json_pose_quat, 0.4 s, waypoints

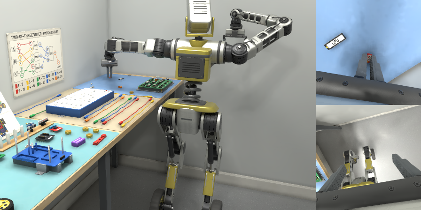R 310 -171 266, 0 -1 -100, 0 -100 1, 110. L 313 674 23, 0 0 -100, -53 85 0, 9. Base. Camera -1747 -333 536, 91 28 -30, 30 -95 2
{"right": {"position": [0.310, -0.171, 0.266], "rotation": [0.004, 1.000, 0.000, 0.000], "gripper": 0.110}, "left": {"position": [0.313, 0.674, 0.023], "rotation": [0.002, -0.276, 0.961, 0.001], "gripper": 0.009}, "base": [0.000, 0.000, 0.000]}

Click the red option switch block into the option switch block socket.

{"right": {"position": [0.309, -0.171, 0.266]}, "left": {"position": [0.314, 0.622, 0.070], "rotation": [-0.001, -0.009, 1.000, 0.002], "gripper": 0.000}}
